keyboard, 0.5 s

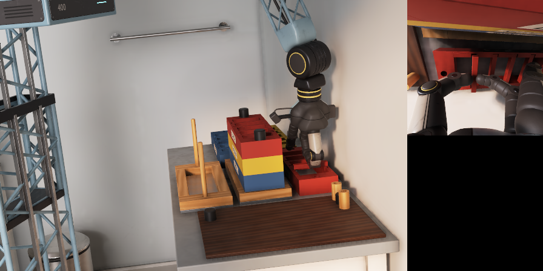R 234 478 1562, -1 99 15, -8 -15 99, 5, tips 0 -16 158, 30 113 167, 0 12 160, -30 114 166. Base. Camera 537, -2 24 97, 100 9 0

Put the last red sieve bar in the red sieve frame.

> a1 f5 s1 q1 x5
